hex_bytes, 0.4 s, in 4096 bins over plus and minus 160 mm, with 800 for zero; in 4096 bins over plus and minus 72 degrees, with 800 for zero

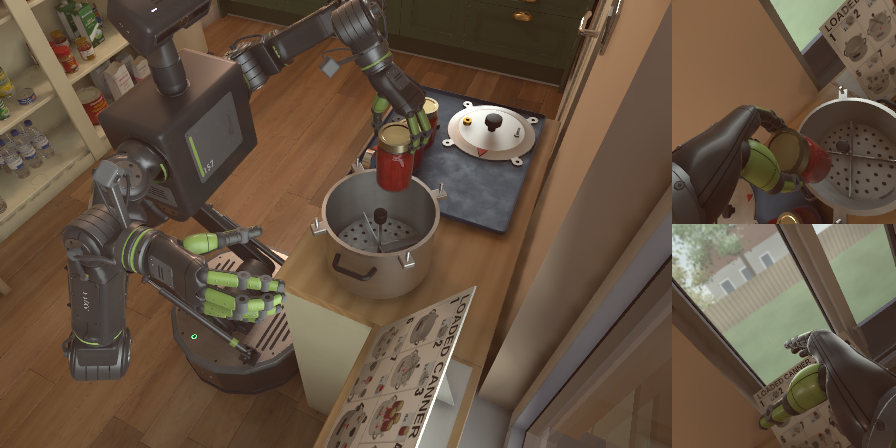R -112 487 355, 92 25 29, 34 -20 -92, 96, tips 15 -12 123, 21 106 124, 4 106 125, -13 107 122, -28 104 102. L 89 600 714, 0 100 0, -80 0 60, 65, tips 15 -6 125, 24 -86 126, 6 -86 125, -10 -43 56, -22 -42 51. Base. Camera 898, -3 77 64, 100 4 0

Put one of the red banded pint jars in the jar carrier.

80080080080080080000080080080080080080080080080080080080080080080080D80C8DB7FD7FC80F7B1800800800800800800800800800800800800800800800800800800
